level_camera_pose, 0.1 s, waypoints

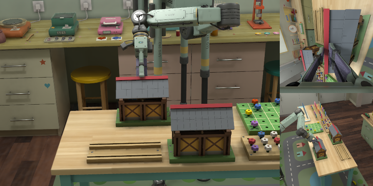R -13 636 1594, 0 71 -70, 0 70 71, 13. Base. Camera 831, -1 41 91, 100 3 0
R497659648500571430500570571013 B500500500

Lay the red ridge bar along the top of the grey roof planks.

R497659648499571429500571571024
